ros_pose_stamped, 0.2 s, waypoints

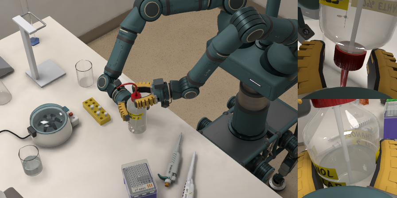R 659 -86 998, 7 100 0, 100 -7 0, 68. L 656 -89 1078, 82 -57 -9, 57 82 -1, 54. Camera 1452 916 2375, -45 -53 -72, -75 66 -2
right_pose: {position: {x: 0.6588, y: -0.0862, z: 0.9978}, orientation: {x: -0.517, y: -0.483, z: -0.519, w: 0.481}}
right_gripper: {position: 0.0680}
left_pose: {position: {x: 0.6562, y: -0.0893, z: 1.0779}, orientation: {x: 0.219, y: 0.704, z: -0.206, w: 0.643}}
left_gripper: {position: 0.0539}

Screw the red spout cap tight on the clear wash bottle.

right_pose: {position: {x: 0.6585, y: -0.0864, z: 0.9968}, orientation: {x: -0.517, y: -0.483, z: -0.518, w: 0.481}}
right_gripper: {position: 0.0638}
left_pose: {position: {x: 0.6577, y: -0.0890, z: 1.0769}, orientation: {x: 0.109, y: 0.729, z: -0.105, w: 0.667}}
left_gripper: {position: 0.0526}
